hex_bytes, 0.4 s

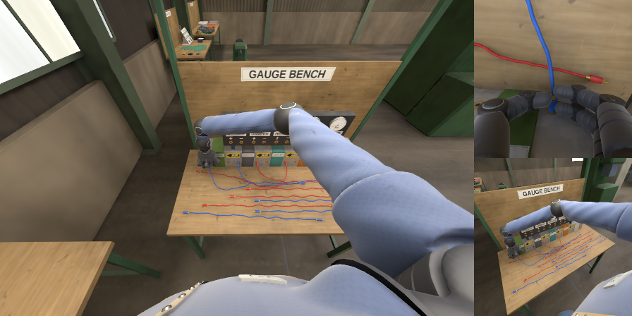R -190 836 701, -1 98 19, -100 -1 -3, 3, tips 0 -14 159, 15 10 159, -15 14 161. Base. Camera 884, 0 74 68, 100 0 0

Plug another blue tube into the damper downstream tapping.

8027F77EB800800800D5980075982E80088982280088082C800800800
